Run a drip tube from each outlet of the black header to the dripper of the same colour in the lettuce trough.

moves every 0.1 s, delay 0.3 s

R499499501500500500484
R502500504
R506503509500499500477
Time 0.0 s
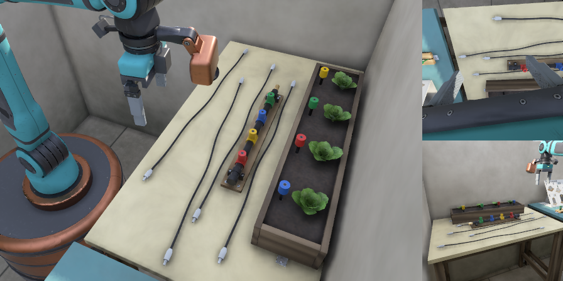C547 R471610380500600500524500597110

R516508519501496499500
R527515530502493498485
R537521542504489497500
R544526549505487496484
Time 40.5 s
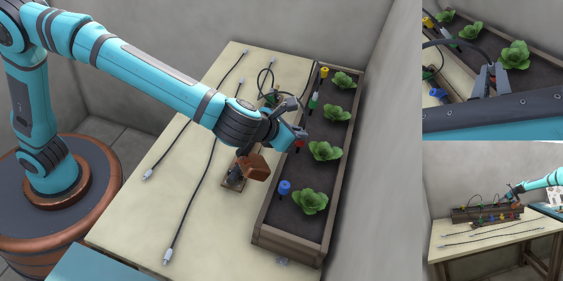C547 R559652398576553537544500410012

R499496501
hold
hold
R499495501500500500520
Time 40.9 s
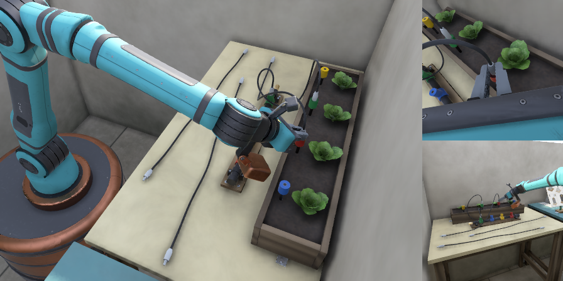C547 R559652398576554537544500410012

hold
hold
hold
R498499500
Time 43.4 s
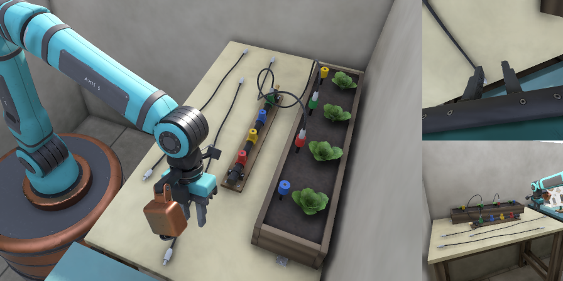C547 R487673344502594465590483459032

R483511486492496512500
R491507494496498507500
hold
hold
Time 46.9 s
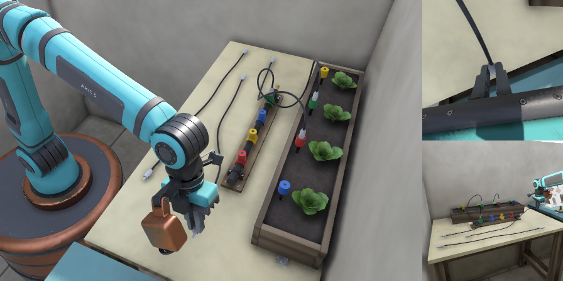C547 R495668343513597479584478451012

R551467517527509479500
R551468518528509480500
R552470518528508481500
R552472519529508482500
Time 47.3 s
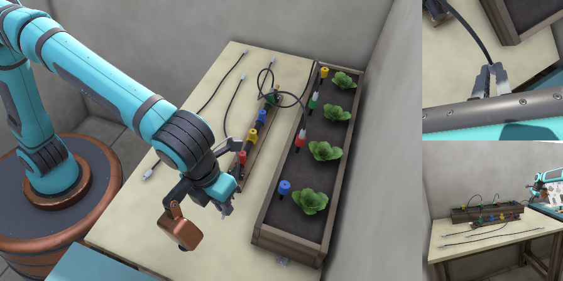C547 R511657348537593502571474435012

R550476519529507482500
R544483519528506484500
R536490517526505486500
R526496514520503489500
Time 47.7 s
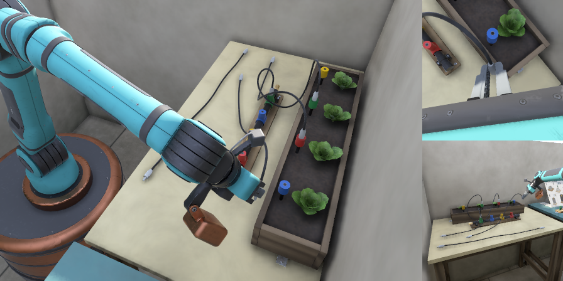C547 R528648354556579525560482422012

R516500510513502493500
R508502507
hold
hold
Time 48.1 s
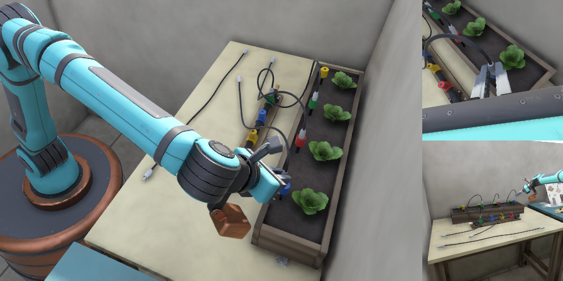C547 R541644359570559541553497415012

hold
hold
hold
hold
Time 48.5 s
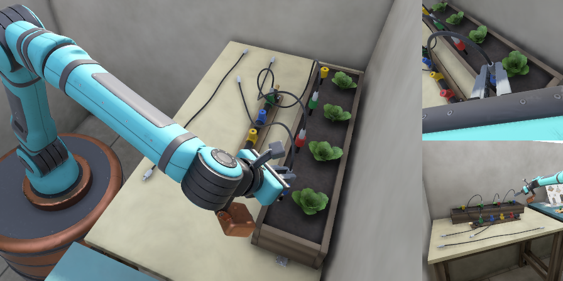C547 R543644360572555543552500415012

hold
R499498502
hold
hold
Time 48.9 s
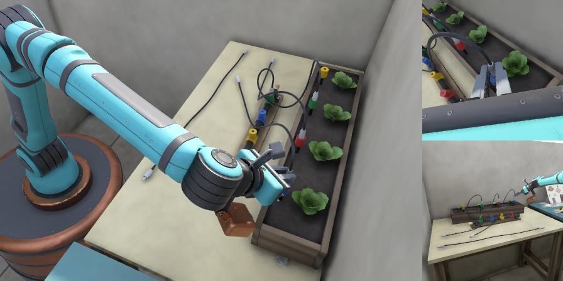C547 R543644360572555543552500415012

hold
hold
hold
hold
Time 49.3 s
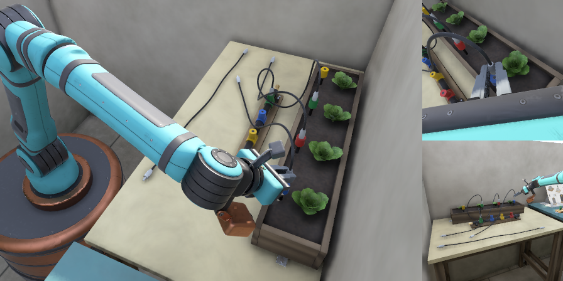C547 R543644361572555543552500415012

hold
R498502503
R498506504
R498508504
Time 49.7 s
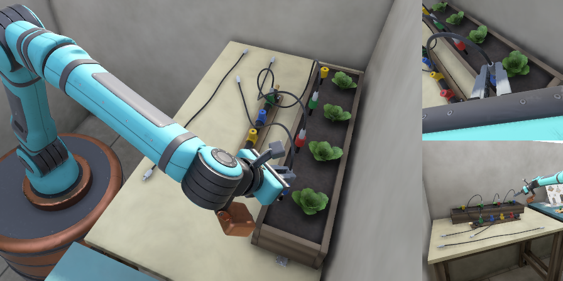C547 R543644361572555543552500415012

R499508503
R499508502
R499509501
R499510501
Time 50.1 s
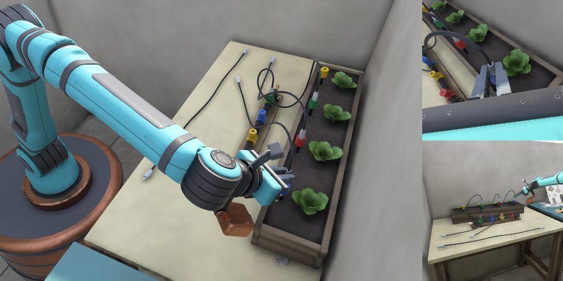C547 R543646361572555543552500415012

R499510501
R499512501500500501500
R500516501499500503500
R500517501498500504500
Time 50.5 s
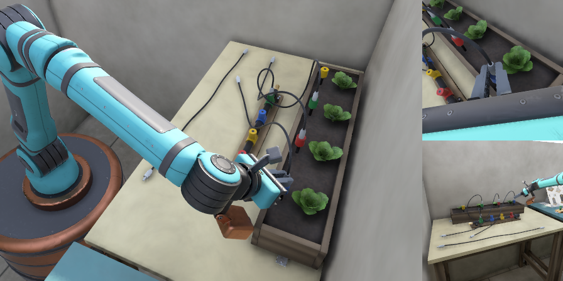C547 R543649361572554544552500415012

R500517501
R500517501
hold
hold
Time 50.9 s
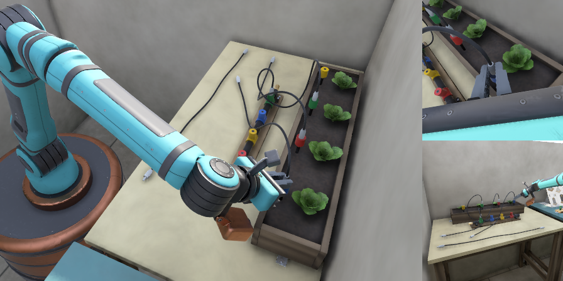C547 R542651361572554543552499414012

R500507501499500503500
R499501501500500502500
R499498501500500501500
R499495501
R499495501500500500500
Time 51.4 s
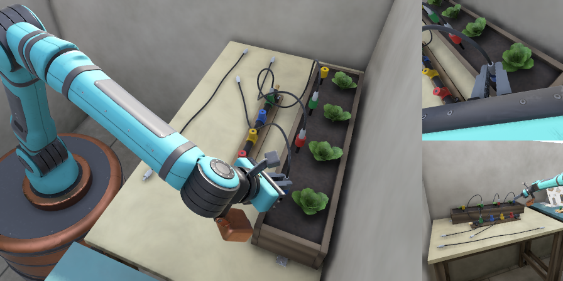C547 R543652361572554543552499414012

hold
hold
hold
R499498501500500500500
hold
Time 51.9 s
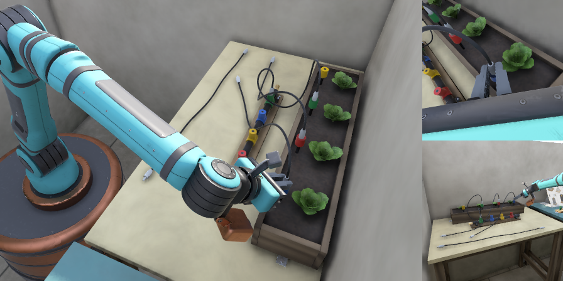C547 R543652361571555544552501414012

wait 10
R499498501500500500520
hold
hold
hold
hold
R497493500499499499500
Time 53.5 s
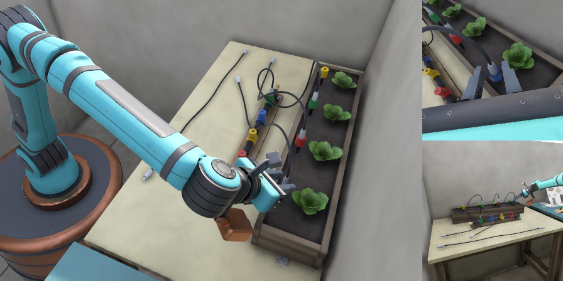C547 R543652361571555544552501414032

R494484499497498498500
R488471501492494496500
R484459506487490494500
R482453519482484492500
R483452533478481491500
R488456547476478489500
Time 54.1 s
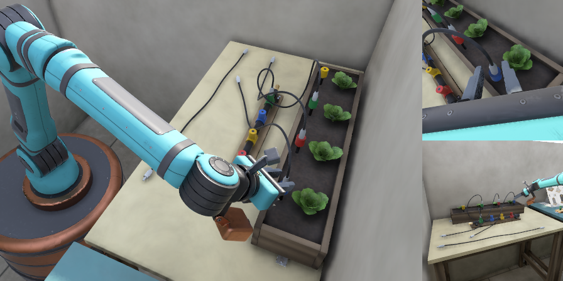C547 R541648361571555544554497416032

R492463557475477489500
R496472563476476488500
R499479567477476488500
R501485569477476488500
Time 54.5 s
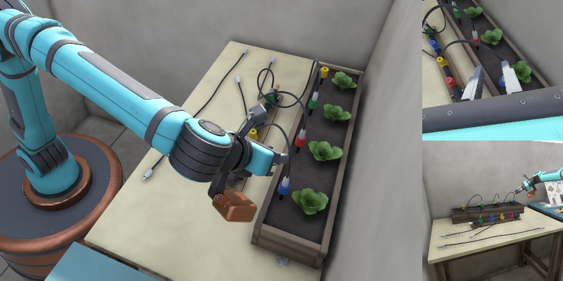C547 R536634369568558545567474431032

R503490570477475488500
R504494570477475488500
R505498570478475488500
R506502570479474488500
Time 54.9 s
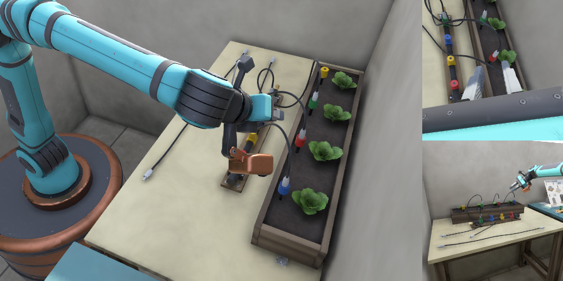C547 R536626390564562546577449461032

R507504570480474488500
R509508569480473487500
R509510569480473487500
R509512568481473487500
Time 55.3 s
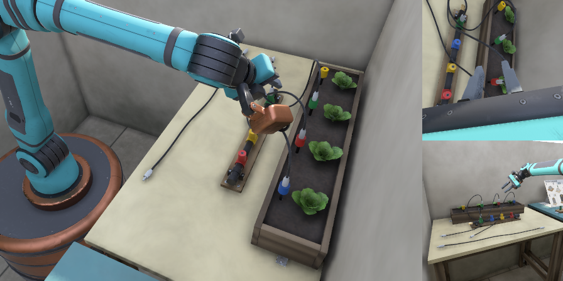C547 R538625413559566547575434499032

R510514568481473487500
R510517567482473487500
R511519566482472487500
R511521565483472487500
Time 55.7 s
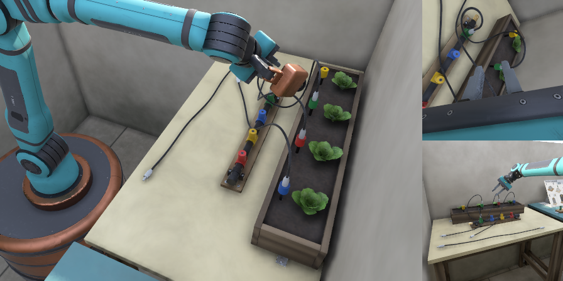C547 R541629438553569549557428540032

R512522564484472486500
R512524563484472486500
R512525563485471486500
R512526562485471486500
